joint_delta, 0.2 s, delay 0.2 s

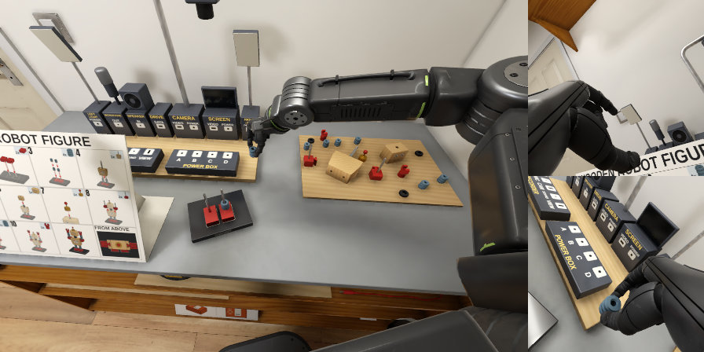R joints 107 42 -111 106 75 -45 60, 552 -82 976, -6 20 -98, 95 30 0, 7, tips 12 26 105, 13 54 105, 6 37 57, -8 34 51, -17 33 47. L joints 141 110 -116 137 47 -39 55, 460 362 1176, 78 -19 -60, -62 -13 -77, 36, tips 13 -6 104, 13 -73 105, 5 -37 62, -8 -34 55, -18 -33 50. Torso joints 680. Base. Head -12 48. Camera 130 -16 1349, 65 -14 -74, -21 -98 0

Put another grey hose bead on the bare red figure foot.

R502397533555497500524493t500506499i501493498m500500501r500500500l500500500 L500500500500500501500501i500501500m500500500r500500499l500500500 B500500500
